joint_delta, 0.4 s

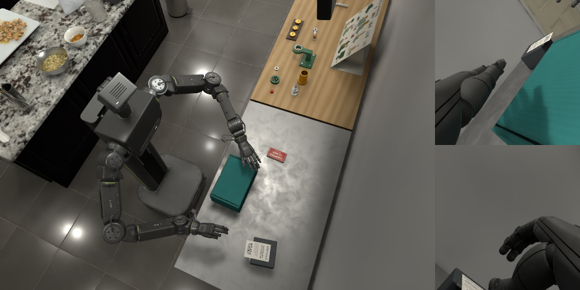R joints 38 61 -61 100 -62 -31 128, 625 -269 153, 83 17 -53, 52 10 85, 30, tips 12 18 104, 20 61 105, 5 61 105, -8 34 56, -18 33 50. L joints 54 46 -65 98 57 -31 13, 596 98 120, 27 -30 -92, -72 57 -40, 25, tips 47 -87 62, 22 -120 81, 3 -129 85, -15 -122 82, -33 -104 71. Torso joints 776. Base. Camera 801 -444 1549, -24 36 -90, 91 40 -9

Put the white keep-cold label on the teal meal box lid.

R501500498498497499502501t500500500i500500500m500500499r500500499l500500500 L520507506518511475509501t500500500i500500500r500500500l500500500 T478 B500500500
